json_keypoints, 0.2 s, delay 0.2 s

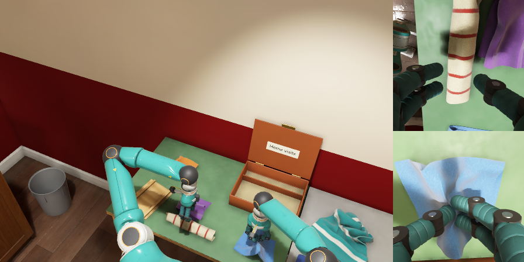R 496 -4 80, 0 0 -100, -33 94 1, 0, tips 0 -12 143, 12 0 145, -12 2 144. L 371 246 120, 2 0 -100, 94 35 1, 33, tips 0 25 145, 12 -25 146, -12 -25 146. Base. Camera -217 -384 1336, 53 53 -66, 71 -70 0
{"right": {"points": [496.5, -4.5, 200.3, 499.3, -13.4, 80.2, 492.7, 5.5, 80.3], "thumb": [0.0, -12.1, 143.4], "index": [11.5, -0.1, 145.0], "middle": [-11.5, 2.1, 144.2]}, "left": {"points": [369.1, 246.1, 240.0, 395.8, 255.2, 120.4, 346.2, 236.6, 119.7], "thumb": [0.0, 25.4, 145.3], "index": [11.5, -24.7, 146.3], "middle": [-11.5, -24.8, 146.3]}, "base": [0.0, 0.0, 0.000]}

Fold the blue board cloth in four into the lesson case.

{"right": {"points": [497.3, -5.1, 247.4, 500.0, -14.2, 127.3, 493.2, 5.0, 127.4], "thumb": [0.0, -0.4, 138.4], "index": [11.5, -9.1, 140.6], "middle": [-11.5, -5.2, 140.4]}, "left": {"points": [369.0, 246.2, 240.3, 395.8, 255.3, 120.7, 346.1, 236.6, 119.9], "index": [11.5, -25.4, 146.7], "middle": [-11.5, -25.2, 147.0]}, "base": [0.0, 0.1, 0.000]}
